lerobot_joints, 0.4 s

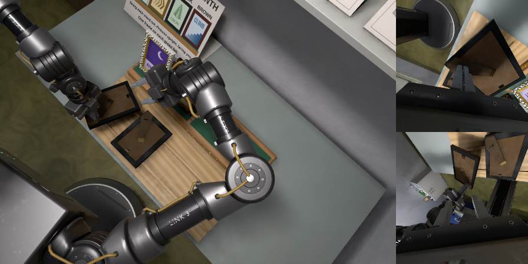R joints 106 34 -93 100 -53 45 5, 480 -71 294, -31 65 -70, -25 -76 -60, 46. L joints 117 11 -118 129 -48 7 117, 376 66 138, -5 -14 -99, 100 5 -5, 2. Torso joints 718. Base. Camera 202 -380 1108, 31 12 -94, 55 -83 8
{"right_j1.pos": 106.4, "right_j2.pos": 33.9, "right_j3.pos": -93.4, "right_j4.pos": 100.1, "right_j5.pos": -52.6, "right_j6.pos": 44.8, "right_j7.pos": 5.1, "right_grip.pos": 42, "left_j1.pos": 117.4, "left_j2.pos": 11.3, "left_j3.pos": -118.4, "left_j4.pos": 128.6, "left_j5.pos": -47.6, "left_j6.pos": 7.1, "left_j7.pos": 117.2, "left_grip.pos": 2, "t1.pos": 718.0, "forward.pos": 0.0, "left.pos": 0.0, "turn_left.pos": 0.0}

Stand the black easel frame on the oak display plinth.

{"right_j1.pos": 106.5, "right_j2.pos": 33.9, "right_j3.pos": -93.4, "right_j4.pos": 100.1, "right_j5.pos": -52.7, "right_j6.pos": 44.9, "right_j7.pos": 5.2, "right_grip.pos": 42, "left_j1.pos": 116.7, "left_j2.pos": 28.0, "left_j3.pos": -118.7, "left_j4.pos": 129.7, "left_j5.pos": -41.9, "left_j6.pos": 11.7, "left_j7.pos": 75.2, "left_grip.pos": 0, "t1.pos": 717.0, "forward.pos": 0.0, "left.pos": 0.0, "turn_left.pos": 0.0}
